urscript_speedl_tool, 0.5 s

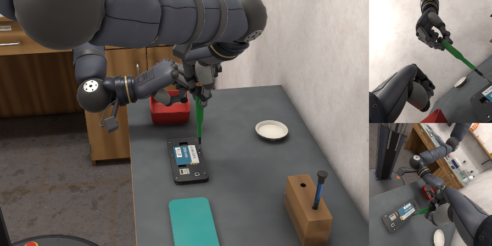R 29 468 787, 5 100 5, -54 -1 84, 1, tips 17 38 124, 15 62 125, 7 45 63, -10 43 56, -22 42 51. L 26 528 903, 85 49 20, -51 86 5, 0, tips 21 -44 81, 17 -48 124, 6 -44 74, -10 -40 66, -23 -38 60. Base. Camera 1489, 0 56 83, 100 1 0

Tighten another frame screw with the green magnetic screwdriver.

speedl(in_tool([0.002, -0.003, 0.001, 0.05, 0.00, 0.81]), a=5) # right
rq_move(255) # right
set_thumb([0.000, 0.000, 0.000]) # right
set_index([0.000, 0.000, 0.000]) # right
set_middle([0.000, 0.000, 0.000]) # right
set_ring([0.000, 0.000, 0.000]) # right
set_little([0.000, 0.000, 0.000]) # right
speedl(in_tool([0.000, 0.000, 0.000, 0.00, 0.00, 0.00]), a=5) # left
rq_move(255) # left
set_thumb([0.000, 0.000, 0.000]) # left
set_index([0.000, 0.000, 0.000]) # left
set_middle([0.000, 0.000, 0.000]) # left
set_ring([0.000, 0.000, 0.000]) # left
set_little([0.000, 0.000, 0.000]) # left
set_base([0.000, 0.000, 0.000])
